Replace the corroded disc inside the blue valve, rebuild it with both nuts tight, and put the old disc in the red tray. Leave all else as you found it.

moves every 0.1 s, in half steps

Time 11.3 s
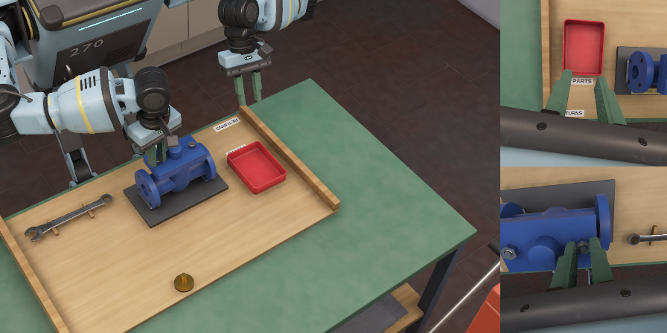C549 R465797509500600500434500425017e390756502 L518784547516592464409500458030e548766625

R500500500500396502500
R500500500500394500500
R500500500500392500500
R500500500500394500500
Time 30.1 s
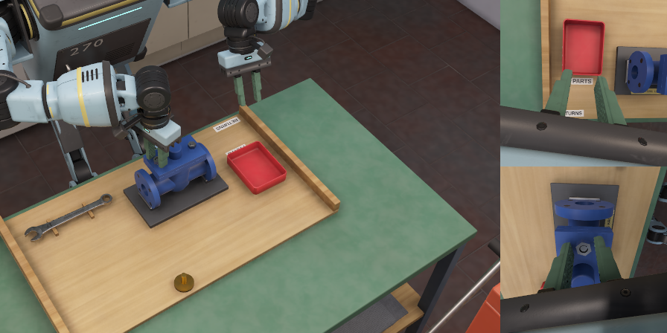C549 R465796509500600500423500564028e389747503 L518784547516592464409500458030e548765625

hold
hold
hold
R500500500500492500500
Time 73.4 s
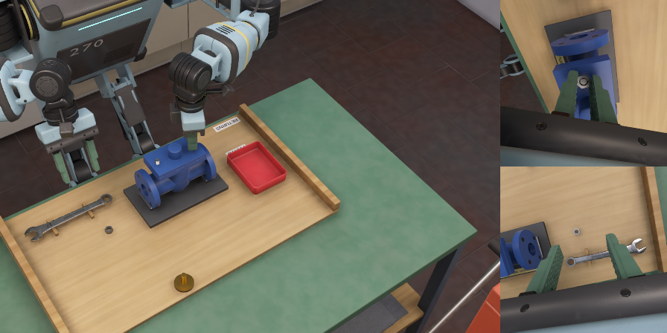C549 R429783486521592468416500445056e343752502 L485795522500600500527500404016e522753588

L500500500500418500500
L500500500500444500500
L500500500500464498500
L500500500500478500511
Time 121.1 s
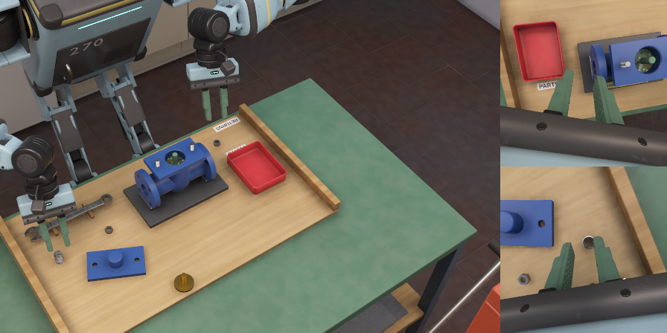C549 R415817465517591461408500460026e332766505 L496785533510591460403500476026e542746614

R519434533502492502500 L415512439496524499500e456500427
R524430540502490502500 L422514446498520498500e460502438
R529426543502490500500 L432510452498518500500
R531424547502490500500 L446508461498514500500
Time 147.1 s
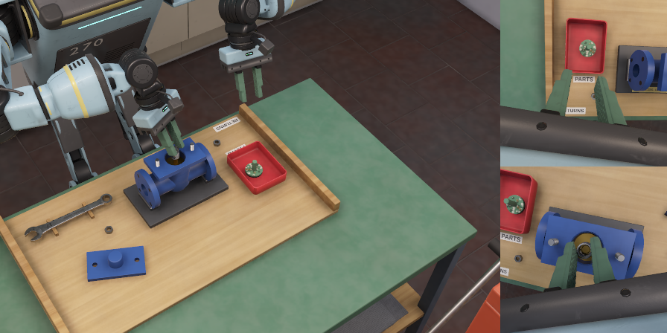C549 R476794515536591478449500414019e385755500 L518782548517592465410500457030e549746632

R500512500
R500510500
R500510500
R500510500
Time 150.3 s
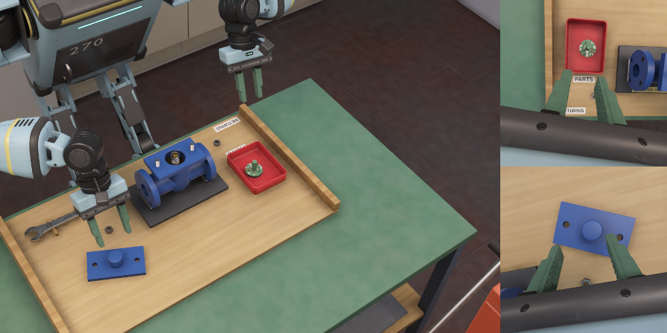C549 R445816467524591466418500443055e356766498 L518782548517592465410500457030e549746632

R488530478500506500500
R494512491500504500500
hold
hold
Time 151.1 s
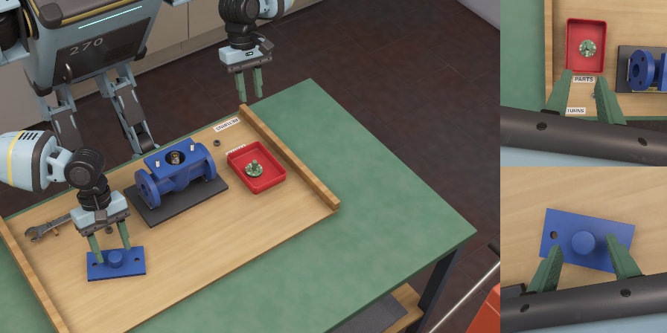C549 R445824462523591465416500445055e357770498 L518782548517592465410500457030e549746632

R508526490e510510500
R505518495e506504499
Re502502500
R500502498
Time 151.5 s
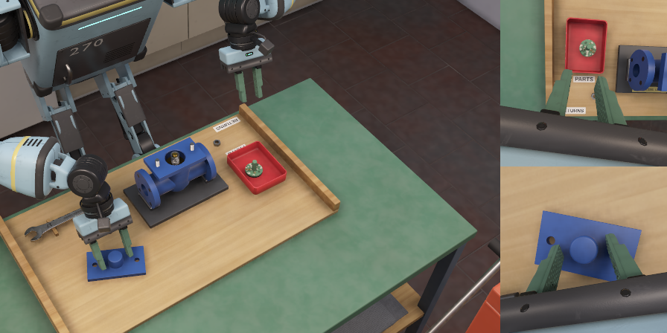C549 R446827461523591465417500445055e358771498 L518782548517592465410500457030e549747632

hold
hold
R500500500500500500460
R500500500500500500460
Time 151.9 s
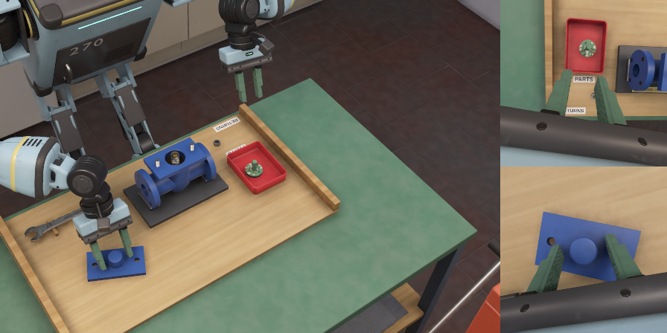C549 R446827461523591465417500445047e358771498 L518782548517592465410500457030e549746632

R500500500500500500460
R500500500500500500461
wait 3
R500492500
R500482500
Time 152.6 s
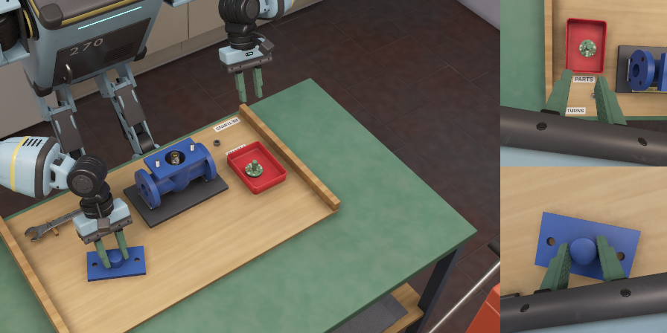C549 R446827461523591465417500445033e358771498 L518782548517592465410500457030e549747632

R500470500
R502464502
R500466502
R500472502
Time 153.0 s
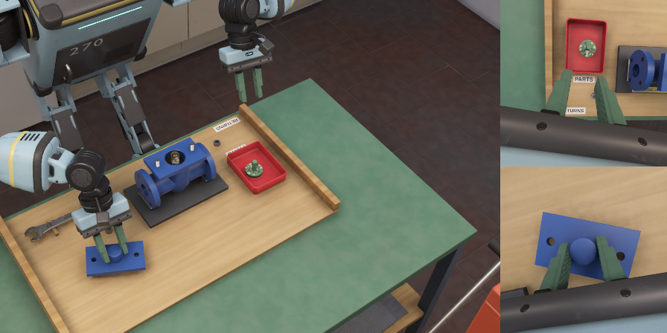C549 R446822461523591465417500445033e358769498 L518782548517592465410500457030e549746632

R500482500
hold
hold
hold
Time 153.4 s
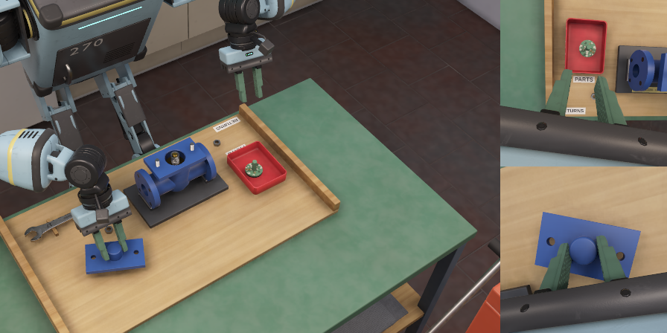C549 R446820461523591465417500445033e358768498 L518782548517592465410500457030e549746632

R504478509500496500500
R508458519500494500500
R513440524500492500500
R516434530500488500500
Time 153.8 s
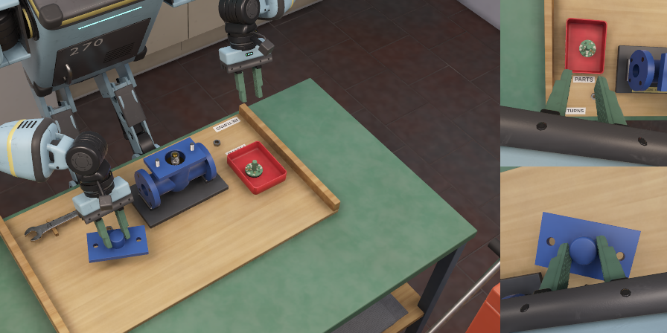C549 R448811465525591467420500440033e359766498 L518782548517592465410500457030e549746632

R519418533498486498500
R519414537500486500500e510458500
R522412543500486500500e516456501
R525418546500486500500e521462502
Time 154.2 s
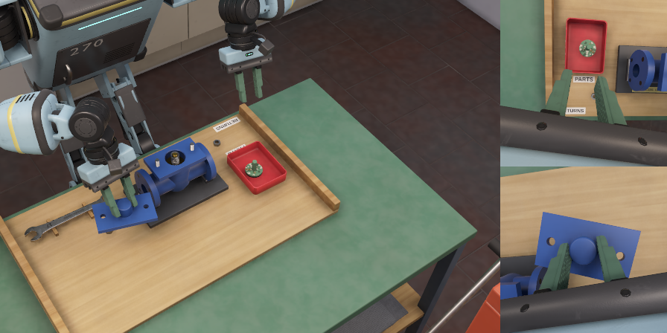C549 R453793474528591470427500432033e361757498 L518782548517592465410500457030e549747632

R529432554500484498500e521468502
R532450561500484500500
R536468571500486500500
R543476577498486498500
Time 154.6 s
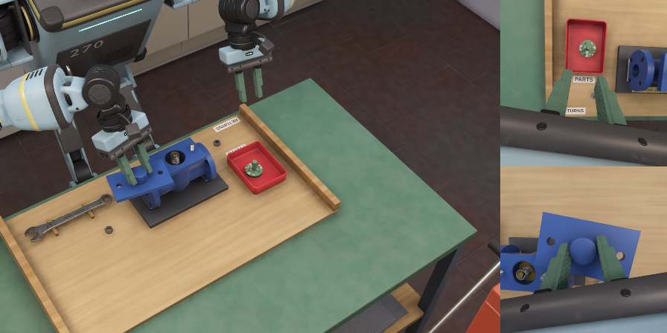C549 R461783488532591473435500424033e367752498 L518782548517592465410500457030e549747632

R545496585500486500500
R547504587500486500500
R544510583500486500500
R538510572500486500500
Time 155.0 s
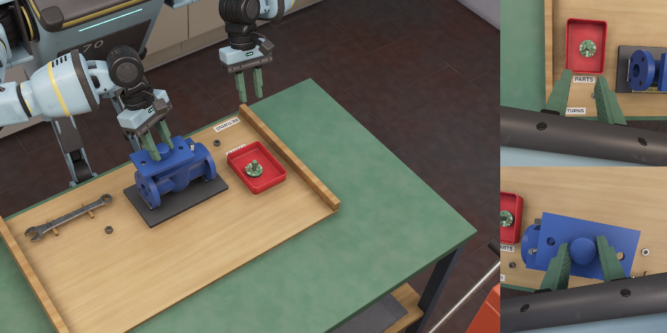C549 R471785506534591476444500417033e378751499 L519782548517592465410500457030e549747632

R530510559500490500500
R523510546500492498500e528498507
R514510530e513498504
R507508515500498500500
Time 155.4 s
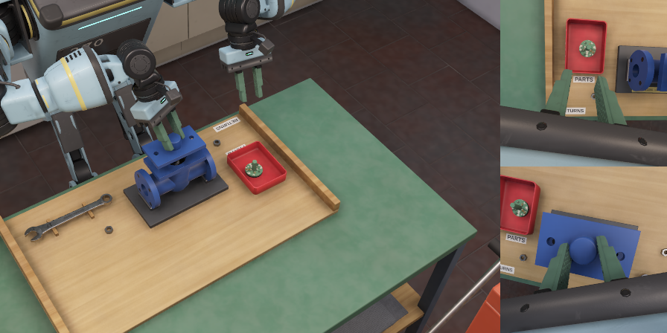C549 R476788515536591478448500415033e385751501 L518782548517592465410500457030e549746632

R501506506
hold
hold
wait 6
R500498502
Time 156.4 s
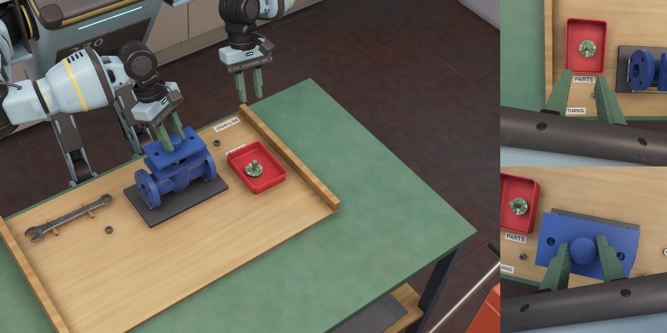C549 R476789515536591478448500414033e385752501 L518782548517592465410500457030e549747632

R500502502
R498506500
R498506500
R500506500
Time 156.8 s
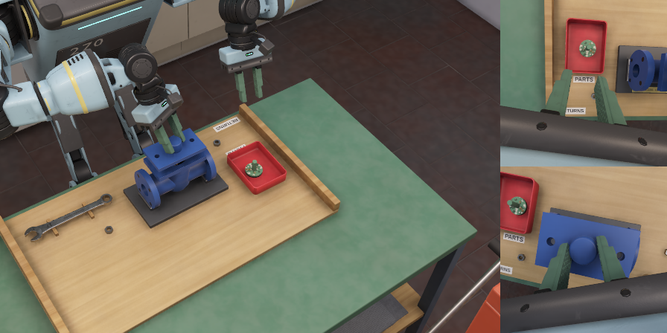C549 R476791515536591478448500414033e385753501 L518782548517592465410500457030e549747632

R500506502
R498506502
R498506502
R498506500
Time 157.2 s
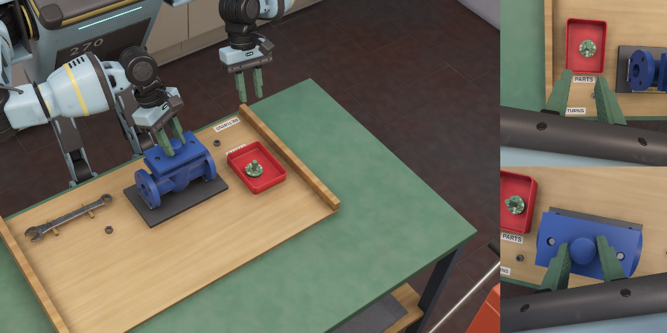C549 R476793515536591478448500414033e385754501 L518782548517592465410500457030e549747632

R498506500
R498504500
R500504500
R500506500
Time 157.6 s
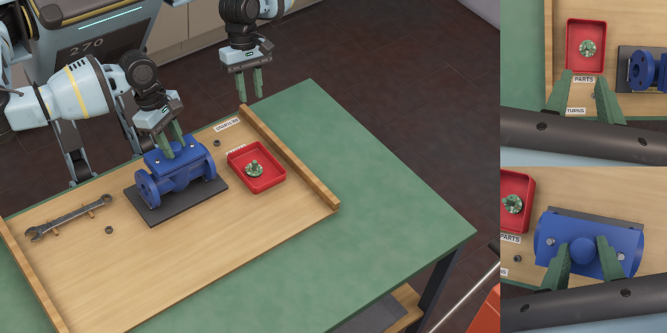C549 R476795515535591478448500414033e385755500 L518782548517592465410500457030e549747632

R500506500
R498502502
R498502502
hold
hold
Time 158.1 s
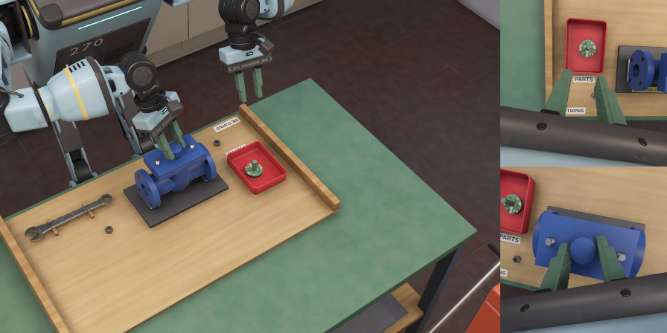C549 R476796515536591478448500415033e385756500 L518782548517592465410500457030e549747632

R500496500500500500500
hold
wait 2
R500500500500500500522 L489516506500502500500
R500498500 L476536511500504500500
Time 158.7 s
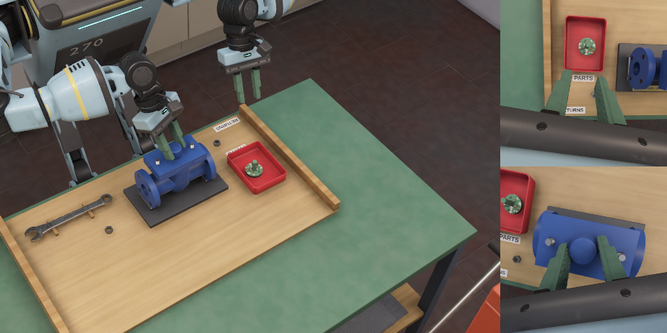C549 R476796515536591478448500415043e385756500 L517785549516592465409500458030e549747633

R496492501 L467554517500506500500
R492486502 L461564520500508502500
R485478495500502502500 L454576523500508502500
R475470486500504502500 L450582524498510500500e501532494
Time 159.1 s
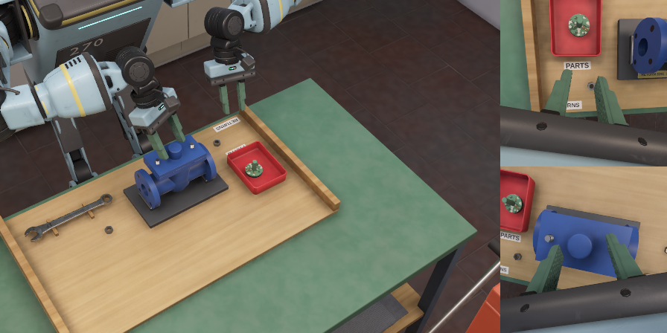C549 R473792514535591478447500415055e383754500 L508800554514592464407500464030e550754632

R461466477500508500500 L450578524498510500500
R451466467500510500475 L455568521500508502500
R443478458500512502500 L465554517500506502500
R438492455502514502500 L474542513500506500500
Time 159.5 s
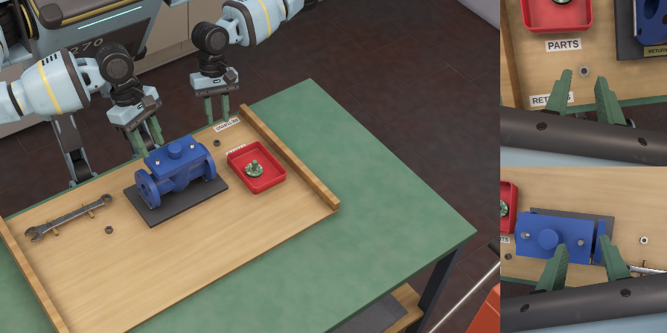C549 R462786507533591476440500420033e374752499 L499814558512592463405499469030e550761630

R436510455502516500500 L485524507
R440528454500518500500
R445550458500516502500
R452566464502516502500e447528500
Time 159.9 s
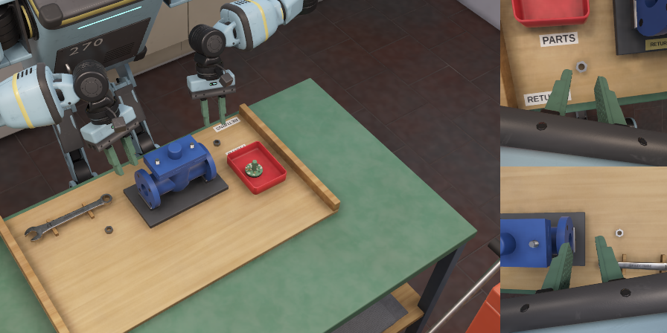C549 R449794497529592473431501428030e360756498 L498816559511592463405500470030e550763630

R455576466500518502500e451532501
R457576467500516502500e460530504
R460572471500514500500
R465562474500512500500
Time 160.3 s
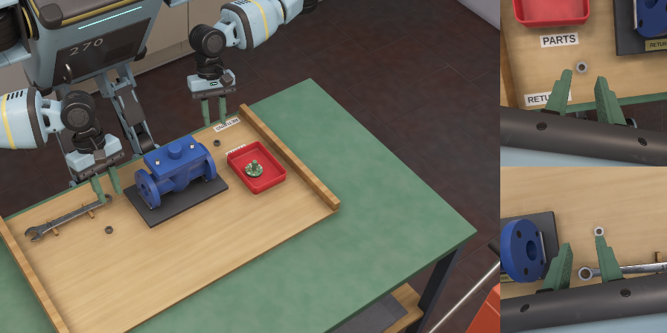C549 R440810491525592470423500437030e350763499 L498816558511592463405500470030e550762630

R472552479500510500500
R479540484500508500500
R488522492
hold
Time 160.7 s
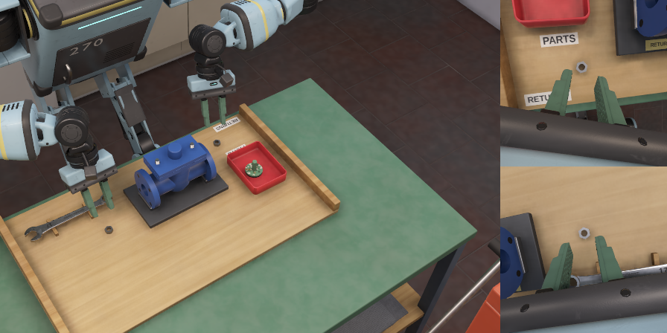C549 R436817488524592469420500440030e346767500 L498816558511592463405500470030e550762630

R500500500
hold
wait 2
L502508498509500502500
L503516495517500505500
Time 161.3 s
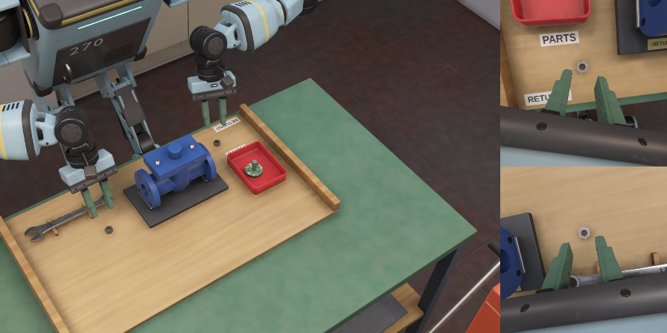C549 R436817488524592469420500440030e346767500 L498817558510594467405500470030e549763629

L504524491524500508500
L504528489530500509500e489498465
L504530491532500510500
L504530491531500510500
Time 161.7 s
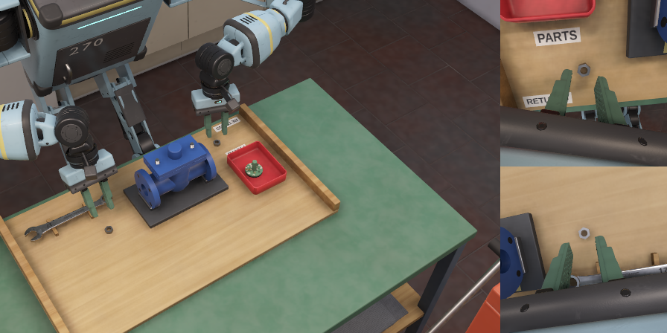C549 R436817488524592469420500440030e346767500 L499822556504599486405500470030e547763622

L503532493524500508500
L501528496517500505500
L500522498
L500516498502500500500
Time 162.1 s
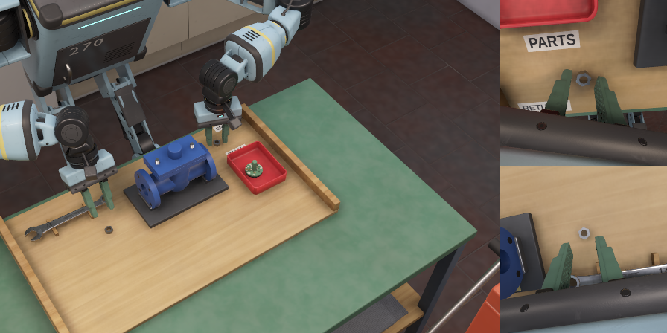C549 R436817488524592469420500440030e346767500 L499829555500600500405500470030e545766617

L500510500
hold
hold
L500500500500500500470
hold
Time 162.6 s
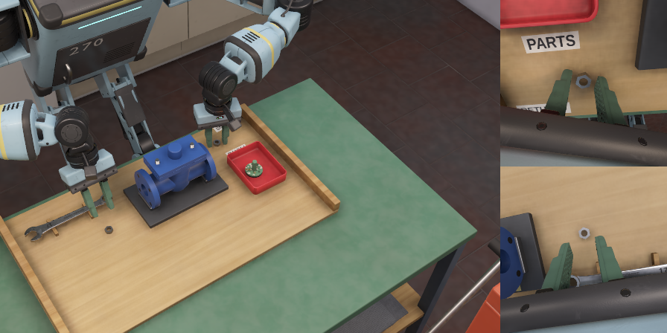C549 R436817488524592469420500440030e346767500 L499830555500600500405500470030e545767617

hold
hold
L500498500
L500490500
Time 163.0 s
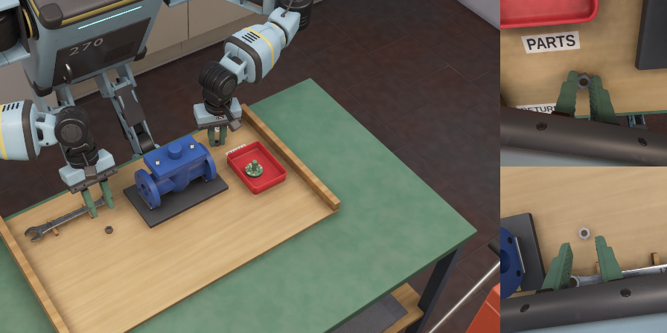C549 R436817488524592469420500440030e346767500 L499830555500600500405500470016e545767617

L500482500
L502478500
L502474500
L500476500
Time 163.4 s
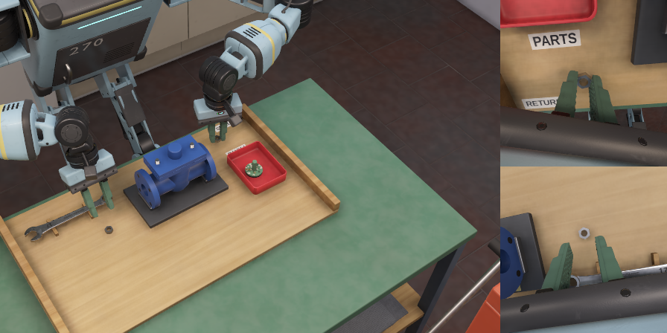C549 R436817488524592469420500440030e346767500 L499825555500600500405500470016e545765617

L500480500
L500488500
hold
hold
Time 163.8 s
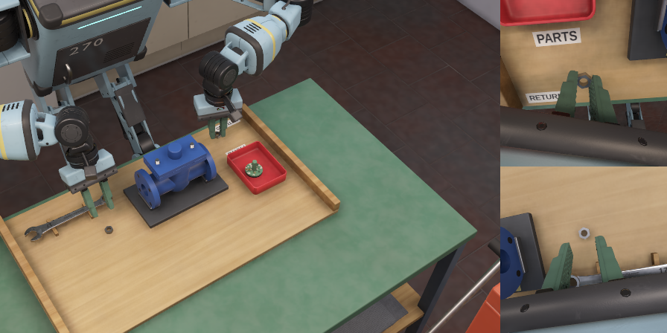C549 R436817488524592469420500440030e346767500 L499822555500600500405500470016e545763617

L496484491500502500500
L492464481500506500500
L491448475500510500500
L488438472500512500500e485462474
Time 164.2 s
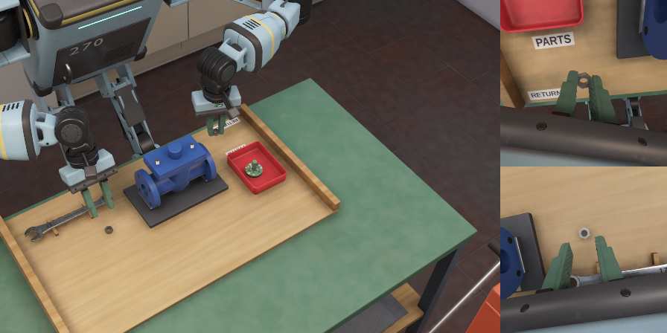C549 R436817488524592469420500440030e346767500 L498815552500600500403500474016e543760614

L487426466500514500500
L484418460502516500500
L481420455500518500500
L480426451500518500500
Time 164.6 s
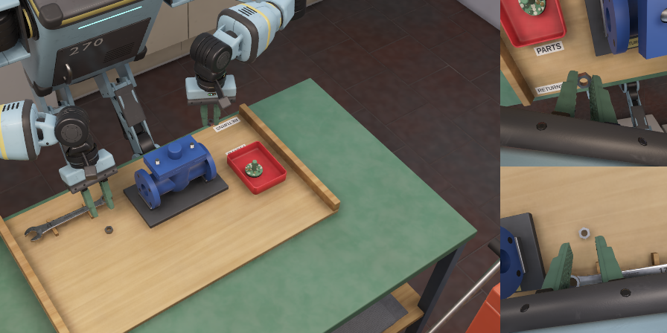C549 R436817488524592469420500440030e346767500 L494798543500600500401500487016e538751606

L479438443500516500500
L476452437500516500500
L474470440500516500500
L475480442498514498500
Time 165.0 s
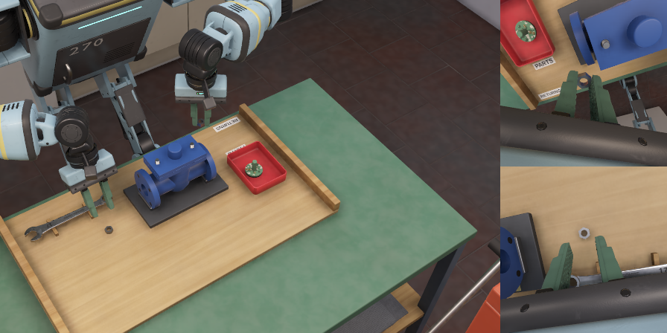C549 R436817488524592469420500440030e346767500 L488787531499600501400499499016e528746595

L480490449498510498500
L484498456500508500500
L491502475
L497502493
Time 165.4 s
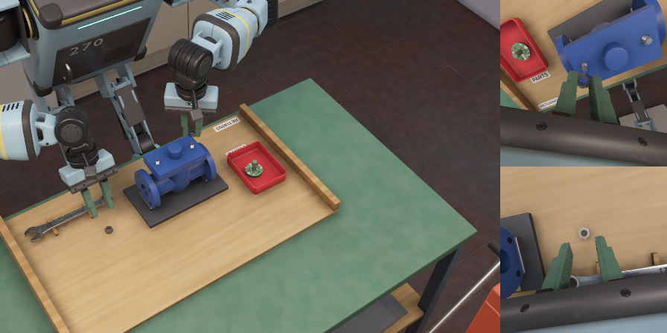C549 R436817488524592469420500440030e346767500 L485786522500600501400500505016e520745589

L500500500498500500500
hold
L500502502
L498510502
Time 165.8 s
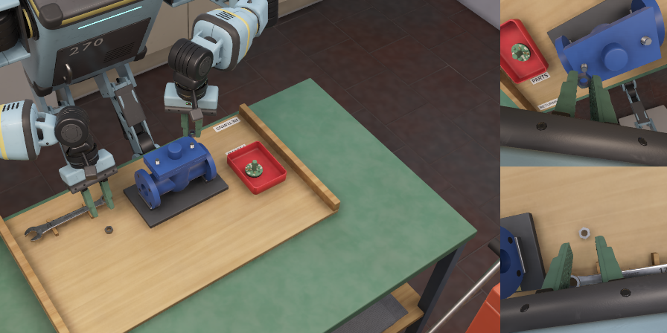C549 R436817488524592469420500440030e346767500 L485786522500600500400500505016e520745589

L498520500
L500526500
L500524500
L500520500
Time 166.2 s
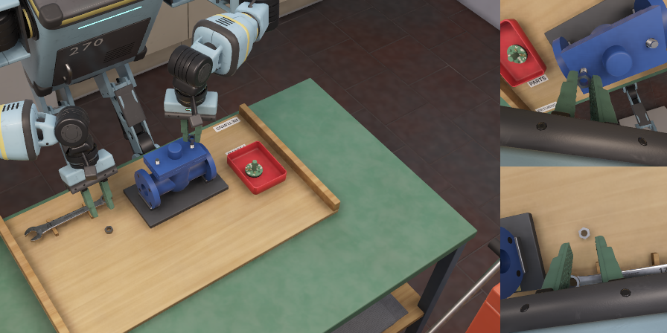C549 R436817488524592469420500440030e346767500 L484791522500600500400500505016e521748589

L500516500
L500510498
L500506498
L498504500
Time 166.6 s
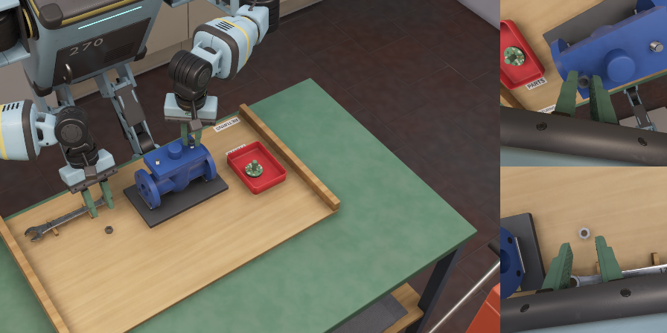C549 R436817488524592469420500440030e346767500 L484793522500600500400500505016e521749589

L496504503
L499504504
L499502504
L501500504
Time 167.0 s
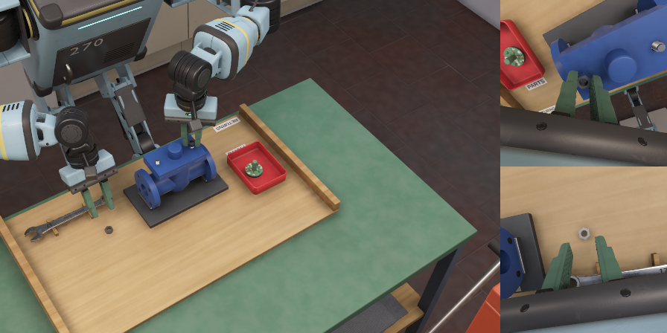C549 R436817488524592469420500440030e346767500 L484794522500600500400500505016e522749589

hold
L502502502
hold
hold
L500504502
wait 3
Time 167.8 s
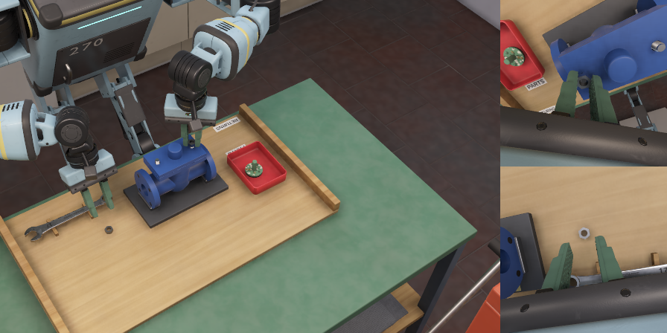C549 R436817488524592469420500440030e346767500 L484794522500600500400500505016e522749589

L500502502502508500500
L500502500502544500500
L500502500502584500500
L500502500500602500500
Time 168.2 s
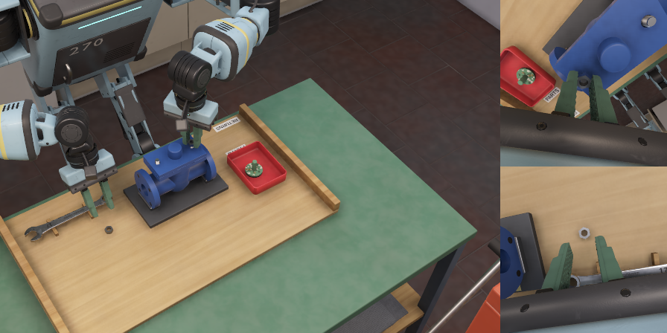C549 R436817488524592469420500440030e346767500 L484794522500600500412500547016e521750589

L500502502500604500500
L500502502502604500500
L500502502502602500500
L500502502502602502500
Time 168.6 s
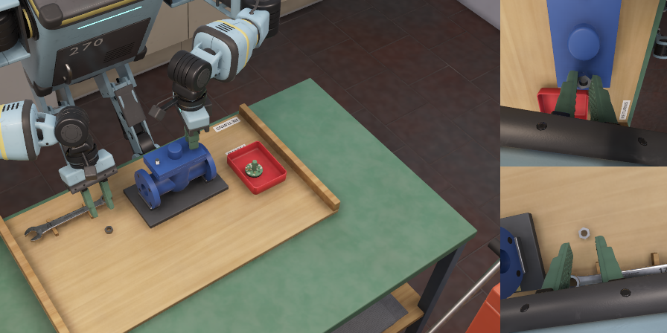C549 R436817488524592469420500440030e346767500 L484794522500600499471501596016e522752589

L500502502502606502500
L500502502502604500500
L500502502502604500500
L500502502502604500500
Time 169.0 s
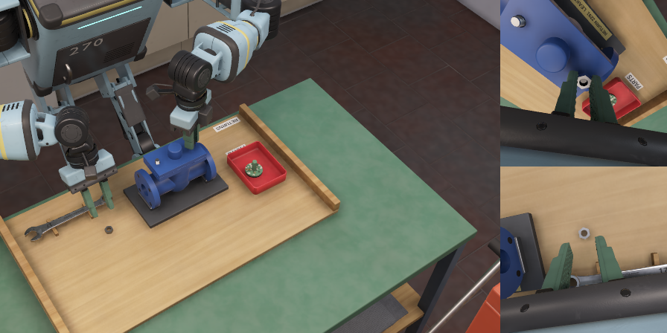C549 R436817488524592469420500440030e346767500 L485794522500600499548501588016e522753588

L500502502502606500500
L500502502502606500500e500498500
L500502502502604500500
L500502502502604500500
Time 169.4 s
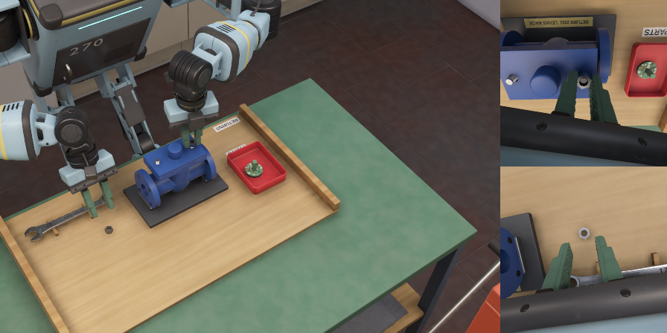C549 R436817488524592469420500440030e346767500 L485794522500600499596501526016e522753589

L500502502502600500500
L500502502502578500500
L500502502502556500500
L500502502502536500500
